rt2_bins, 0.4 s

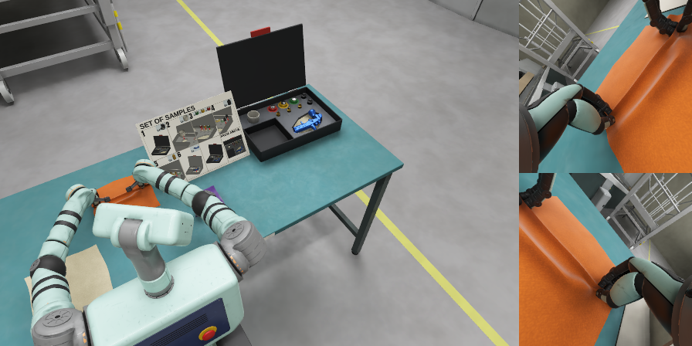R 697 -79 11, 1 1 -100, 100 10 1, 0, tips 13 36 102, 18 47 104, 4 49 103. L 693 104 11, 1 0 -100, -99 15 -1, 0, tips 13 -36 102, 17 -48 104, 3 -48 104. Base. Camera -386 -19 1180, 57 -34 -75, -51 -86 0

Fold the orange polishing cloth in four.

0 127 129 148 128 128 128 255 128 128 128 128 128 128 128 127 128 127 129 147 128 128 128 255 128 127 128 128 128 128 129 129 128 128 128 128
